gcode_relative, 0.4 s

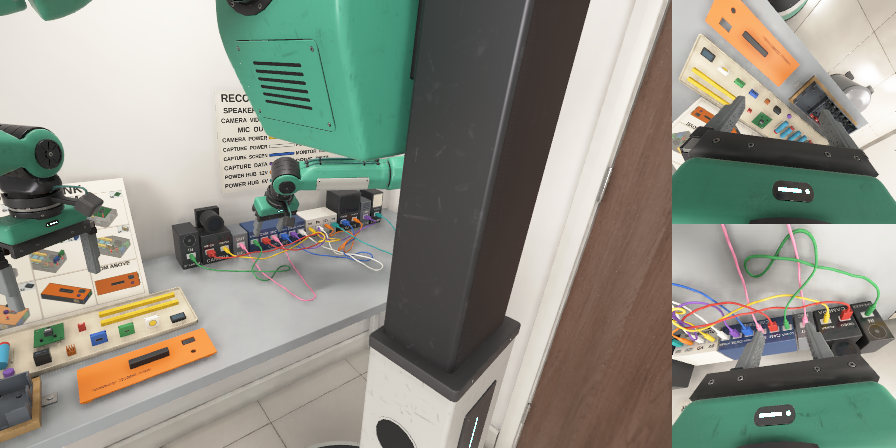R 510 -157 121, 49 -8 -87, 16 99 0, 60. L 368 342 212, 0 0 -100, -41 91 0, 110. Base. Camera -291 397 548, 64 -66 -39, -70 -71 5

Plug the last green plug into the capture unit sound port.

T1 G91 G1 X-66.7 Y12.3 Z26.1 A0.0 B0.2 C-0.2 S60.2
